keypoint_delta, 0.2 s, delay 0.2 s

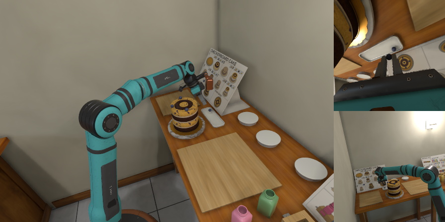R 123 621 950, 40 91 -14, 9 11 99, 16. Base. Camera 702, -9 56 82, 99 16 0

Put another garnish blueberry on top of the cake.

R471402474500500505500499496 B500500500
